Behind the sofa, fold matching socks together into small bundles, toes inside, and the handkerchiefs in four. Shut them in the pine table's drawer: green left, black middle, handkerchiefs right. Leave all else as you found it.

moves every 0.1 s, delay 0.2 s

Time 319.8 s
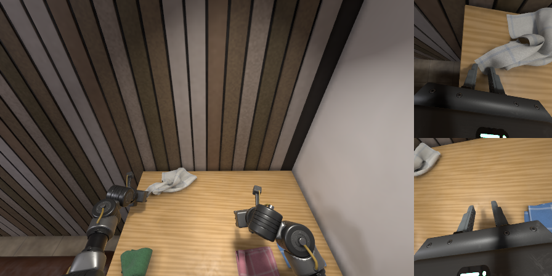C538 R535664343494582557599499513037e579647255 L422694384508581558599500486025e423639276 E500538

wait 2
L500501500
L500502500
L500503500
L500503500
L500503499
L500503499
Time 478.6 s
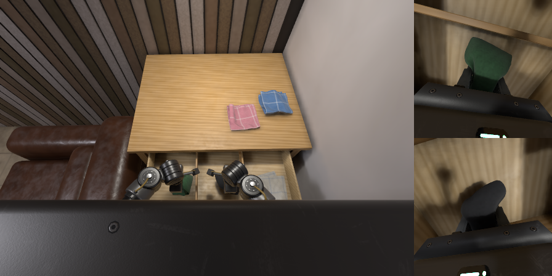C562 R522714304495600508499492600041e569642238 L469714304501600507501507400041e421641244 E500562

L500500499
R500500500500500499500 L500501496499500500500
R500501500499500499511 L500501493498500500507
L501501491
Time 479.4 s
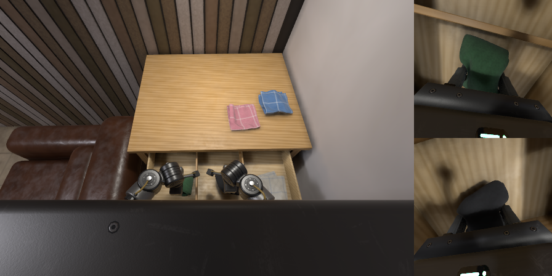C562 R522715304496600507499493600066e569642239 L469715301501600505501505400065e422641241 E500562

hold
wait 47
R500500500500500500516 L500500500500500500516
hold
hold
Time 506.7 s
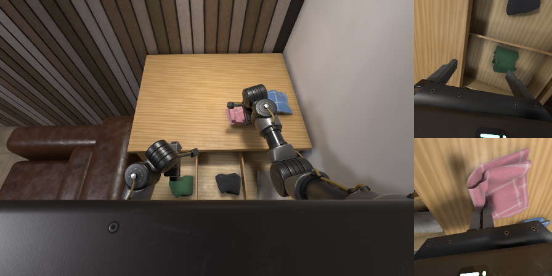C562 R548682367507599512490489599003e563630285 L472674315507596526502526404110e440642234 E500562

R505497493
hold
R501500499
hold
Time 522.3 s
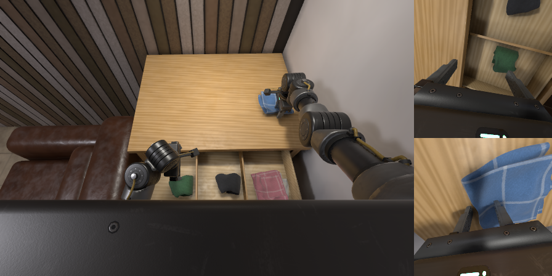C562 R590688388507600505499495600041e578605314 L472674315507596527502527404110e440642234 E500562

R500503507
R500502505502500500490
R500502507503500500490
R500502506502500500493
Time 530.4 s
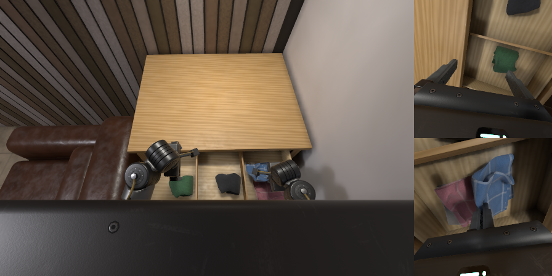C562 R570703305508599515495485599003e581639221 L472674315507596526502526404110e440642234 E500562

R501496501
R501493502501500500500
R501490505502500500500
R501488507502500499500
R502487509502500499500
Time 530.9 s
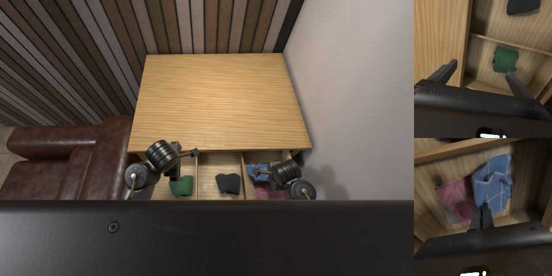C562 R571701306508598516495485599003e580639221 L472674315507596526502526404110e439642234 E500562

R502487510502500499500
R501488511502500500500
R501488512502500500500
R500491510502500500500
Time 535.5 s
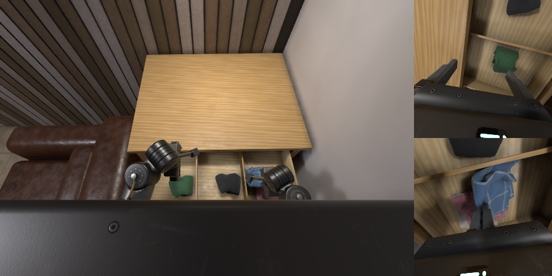C562 R563703298506599512495488599003e581638218 L472674315507596526502526404110e439642234 E500562

R504509494
R503507497499501500500
R502504498499501500500
hold
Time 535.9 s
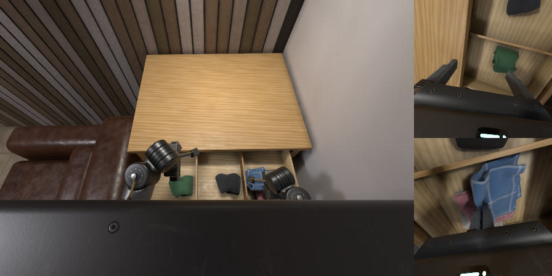C562 R565706296507599509496491600003e582638217 L472674315507596526502526404110e439642234 E500562

hold
hold
R500499499500500501510
R500499497500500501521
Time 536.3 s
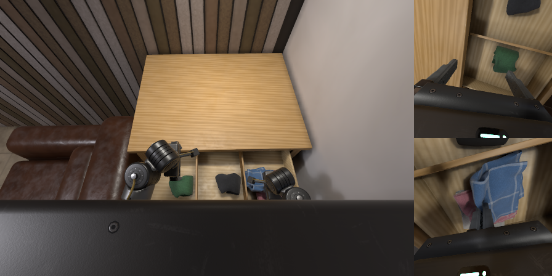C562 R566707295508599508497492600003e582638218 L472674315507596526502526404110e440642234 E500562

R499499494
R500499493500500500520
R500498493
R500496494500500500506
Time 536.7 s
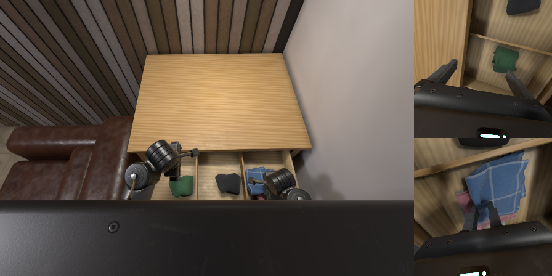C562 R566707294507599508497492600031e581638215 L472674315507596526502526404110e440642234 E500562

R500494496
R500491498500500500504
R501486502501499500500
R502481506501498499500
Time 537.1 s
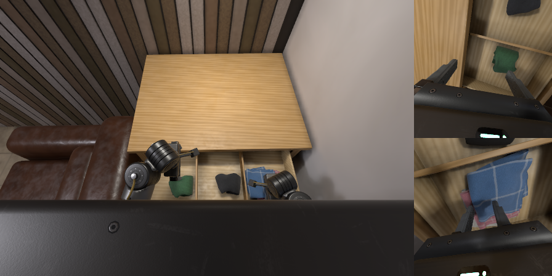C562 R566705292507599508497492600046e580637213 L472674315507596526502526404110e439642234 E500562

R504480513502497499500
R506483519502496499500
R506488520502495499500
R505493518501495499503
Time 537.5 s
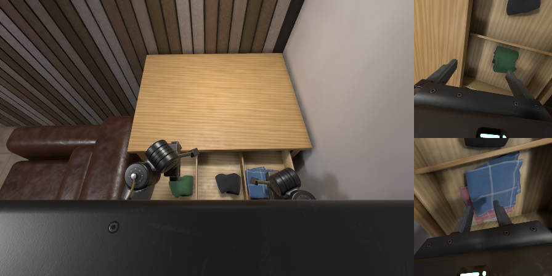C562 R567698295507599510494490599046e577638215 L472674315507596526502526404110e439642234 E500562

R503497510500497499500
hold
hold
R500500500
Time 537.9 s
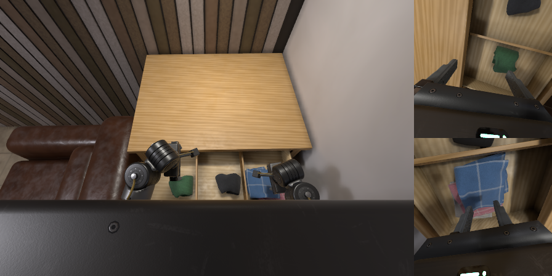C562 R568695301508599512488489599049e575639218 L472674315507596526502526404110e440642233 E500562

hold
hold
R501501502500504500500
R502501503501508501500
R503501505501513502500
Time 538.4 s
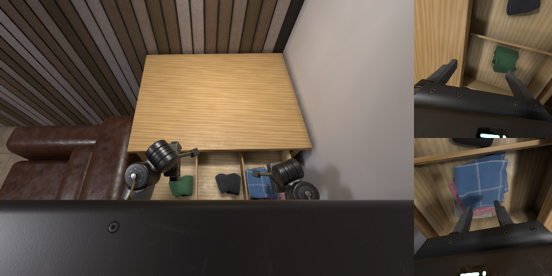C562 R569695301508599512488489599049e575639219 L472674315507596526502526404110e439642234 E500562

R503501506501517502497
R503501507501519502500
R503501507501519502500
R503502507501519502500
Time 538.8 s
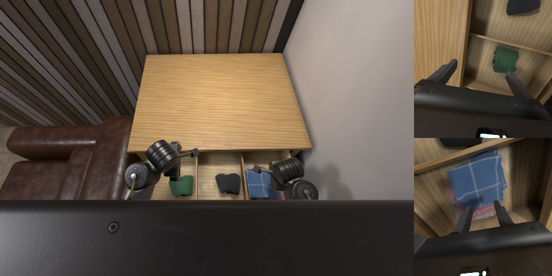C562 R570696303508599511508488599046e575640221 L472674315507596526502526404110e439642234 E500562

R503502507501520502500
R503502508501519501500
R503502508501519501500
R503503507502519502500
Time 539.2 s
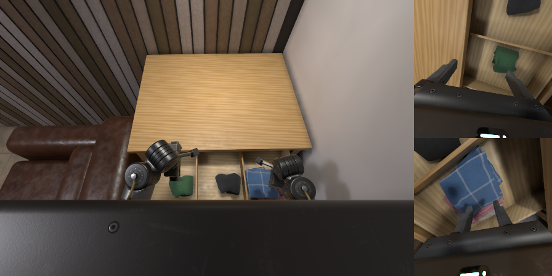C562 R571697306508599511535487593046e575640224 L472674315507596526502526404110e439642234 E500562

R503503506502519502500
R502502507502519502500
R503502507502519501497
R502502507502519501500
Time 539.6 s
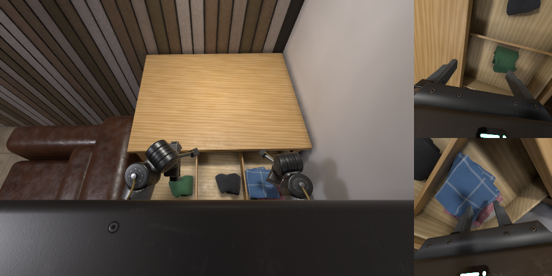C562 R572698309509599511559486580046e576641226 L472674315507596526502526404110e439642234 E500562

R503503507502519501500
R503503507502519502500
R503503506502519501500
R502503506503519501500
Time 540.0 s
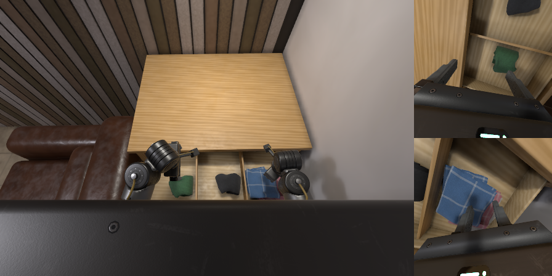C562 R573699312510599511578486561043e576641229 L472674315507596526502526404110e439642234 E500562

R502504506503519501500
R503504507503519501500
R502504507503519501500
R502505507503519501500
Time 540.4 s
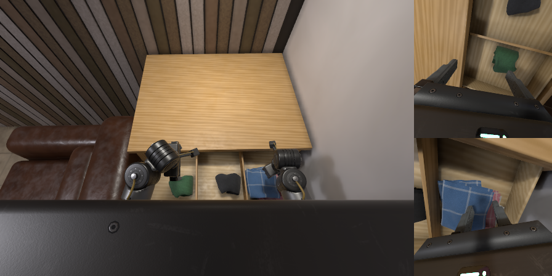C562 R574700315511599512592485537043e578641232 L472674315507596526502526404110e439642234 E500562

R502506507504519501497
R502506507504519502500
R502508506504519502500e488502505
R501510507505518502500e485502504
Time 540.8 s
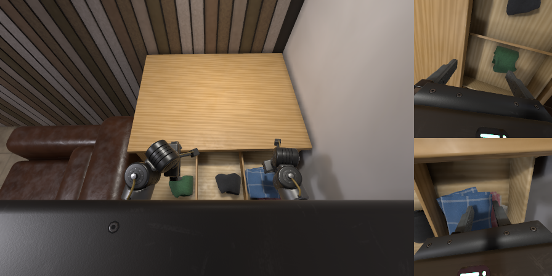C562 R575703317513598513598486510041e577641234 L472674315507596526502526404110e439642234 E500562

R501513507506518501500e483501502
R502515507507518501500
R502515506507517502500
R501513505507514502500
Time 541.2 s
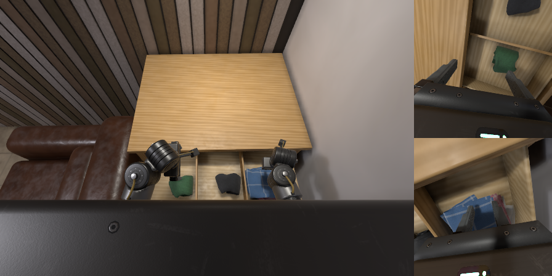C562 R576708321514597518597489480040e569642236 L472674315507596526502526404110e439642234 E500562

R501509504505510501500
R500505502503505500500
R500502501
hold
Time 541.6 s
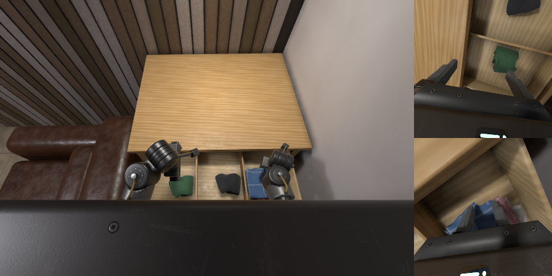C562 R576712322515596522594493465040e563642236 L472674315507596526502526404110e439642234 E500562

R500500500500500500500
hold
R500500500
R500502500
R500505500
R500507501
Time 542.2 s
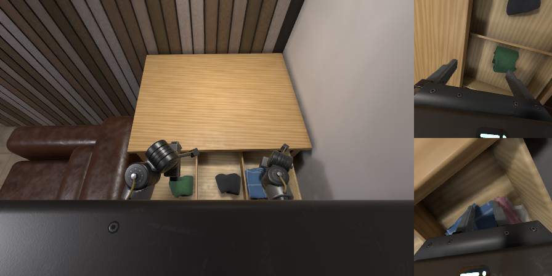C562 R576712322515596523593493465040e563642236 L472674315507596526502526404110e439642234 E500562

R499506501
R499505501499500501500
R499503501
hold
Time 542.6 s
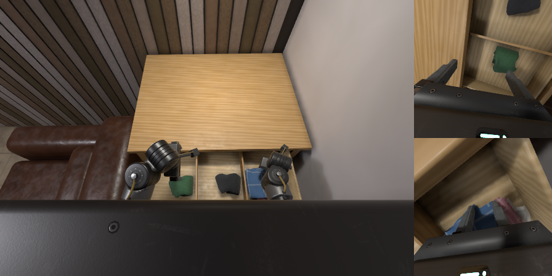C562 R576715323515596522593493465040e561642237 L472674315507596526502526404110e439642234 E500562

hold
hold
R501501500
R501502500
R500503500
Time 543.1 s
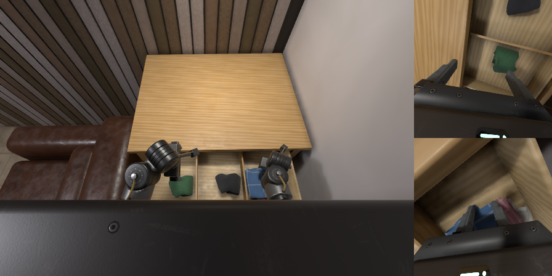C562 R576716323515596522593494465040e561642238 L472674315507596526502526404110e439642234 E500562

hold
R500502500
R500503500
R500503500
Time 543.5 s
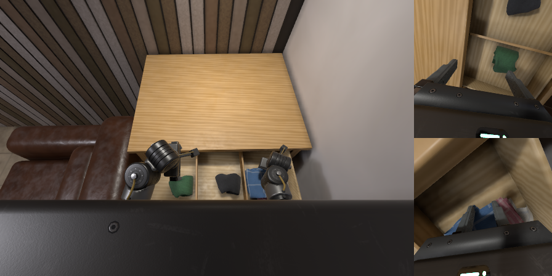C562 R576717323515596522593494465040e561642238 L472674315507596526502526404110e439642234 E500562

R500503500
hold
R500503499
hold
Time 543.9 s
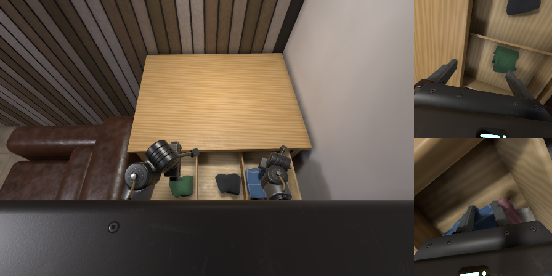C562 R576718323515596522593494465040e561642238 L472674315507596526502526404110e439642234 E500562

hold
R500503500
R500503500500500500494
R501503499500501499500
R502503499499501498490
R503502499
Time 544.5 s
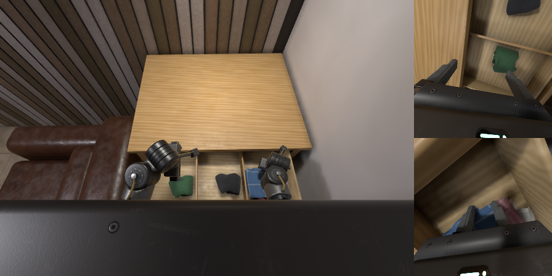C562 R576718323515596522593493465040e561642239 L472674315507596526502526404110e439642234 E500562

R504502498499500499490
R504503498500500499490
R503502498500500499497
R504502498499501498500
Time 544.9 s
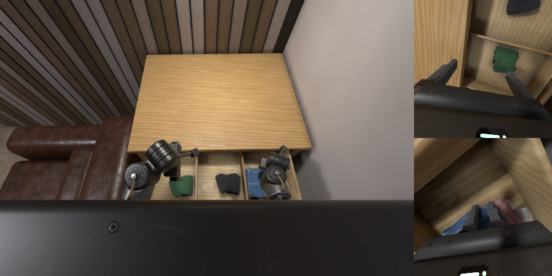C562 R577718323517596521593491464020e562642239 L472674315507596526502526404110e439642234 E500562

R504502498499501498493
R504502498499501498500
R503502498499501498497
R503502498499501497500
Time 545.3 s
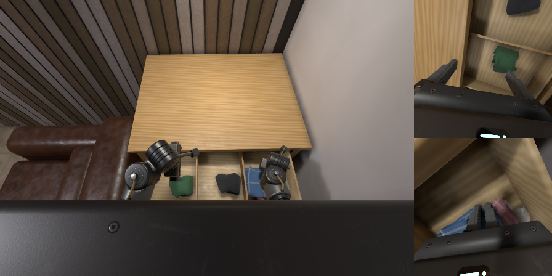C562 R579718322520596520592489463011e563642239 L472674315507596526502526404110e439642234 E500562

R502502499499500498504
R502502499499500499500
hold
hold
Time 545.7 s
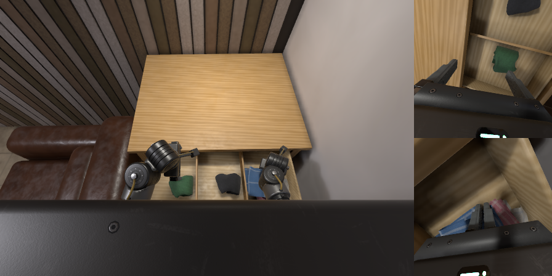C562 R579718322523595519592485463006e565642240 L472674315507596526502526404110e439642234 E500562

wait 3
R500499500
R500495500500499501500
R500490500500498502500
R500487500500497502500
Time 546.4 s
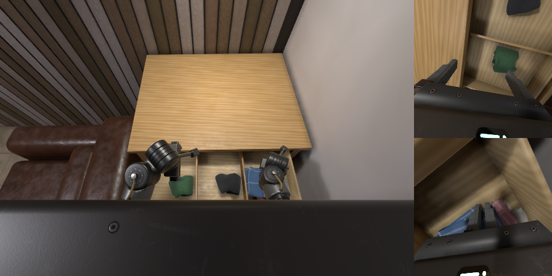C562 R579717322523595519592485463010e565642239 L472674315507596526502526404110e439642234 E500562

R499486499500496501500
R498487497500496501504
R498488496499496501500
R498488496499495501506
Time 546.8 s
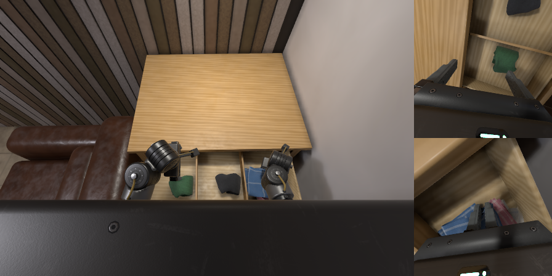C562 R579712321520596520594487467010e567642237 L472674315507596526502526404110e439642234 E500562

R498490496499495500500
R498493495499496500500
hold
hold
